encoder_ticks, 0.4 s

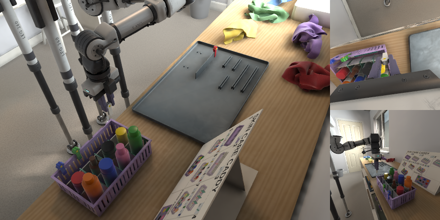R joints -13 102 88 118 78 86 76, 526 -312 932, 0 0 -100, 2 100 0, 21. Torso joints 614. Base. Camera 1036 -719 1554, -40 56 -73, 84 54 -5
1903,3214,3047,3396,2932,3028,2908,21,614,0,0,2048

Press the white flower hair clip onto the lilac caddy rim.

1967,3199,3082,3363,2964,3007,2884,0,614,0,0,2048
